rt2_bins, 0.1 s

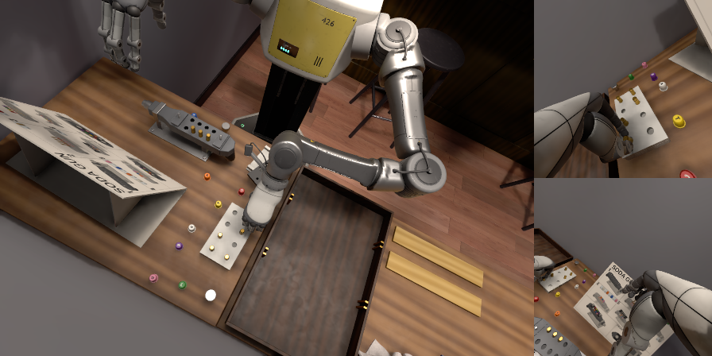R 514 -258 374, 0 0 -100, 100 0 0, 104, tips 9 -10 133, 25 112 135, 7 113 135, -11 113 131. L 646 51 45, 0 0 -100, -100 0 0, 1, tips 16 -36 134, 17 -61 136, 7 -47 80, -11 -43 71. Base. Camera 882 40 766, -46 1 -89, -34 92 19

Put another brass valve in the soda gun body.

0 128 128 128 128 128 128 0 128 128 128 128 128 128 128 128 128 128 128 128 128 128 129 128 128 128 255 129 127 128 128 130 128 128 128 128 128 128 128 128 128 128
